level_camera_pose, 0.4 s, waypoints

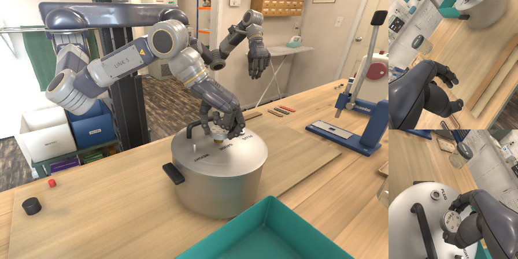R 63 259 438, -1 100 0, 98 1 -20, 41, tips 14 19 124, 24 75 125, 6 75 125, -10 40 62, -21 39 56. L 257 243 898, 0 100 1, -16 -1 99, 31, tips 15 -24 124, 24 -70 126, 6 -70 126, -10 -40 66, -21 -39 60. Base. Camera 450, 0 50 86, 100 0 0
R516565359499600500598501480041t500500500i500500500m500500500r500500500l500500500 L564561475500600501484499599031t500500500i500500500m500500500r500500500l500500500 B500500500

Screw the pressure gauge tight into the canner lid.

R516565360499600500553501415026t502516497i499492499m499492498r500500496l500501497 L565561474500600501484499599032t500499500r500500499l499500499
